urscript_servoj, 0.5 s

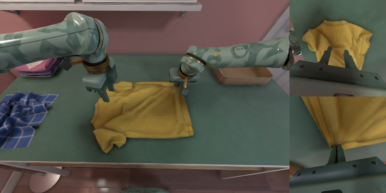R joints 110 33 -117 99 -127 67 -125, 591 -157 34, 38 3 -93, -2 100 3, 3. L joints 100 36 -84 114 129 -117 15, 457 130 123, 3 1 -100, 98 -21 3, 40. Torso joints 249. Base. Head 0 52. Camera 180 0 456, 62 0 -78, 0 -100 0
servoj([1.9286, 0.5764, -2.0375, 1.7307, -2.2131, 1.1726, -2.1837]) # right
rq_move(249) # right
servoj([1.7486, 0.6331, -1.4599, 1.9901, 2.2498, -2.0497, 0.2654]) # left
rq_move(163) # left
set_torso([0.249])
set_base([0.000, 0.000, 0.0000])
set_head([-0.0009, 0.9012])

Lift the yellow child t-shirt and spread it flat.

servoj([1.9289, 0.5755, -2.0380, 1.7304, -2.2137, 1.1737, -2.1833]) # right
rq_move(252) # right
servoj([1.6768, 0.6311, -1.4016, 1.9527, 2.1859, -2.1025, -0.0485]) # left
rq_move(156) # left
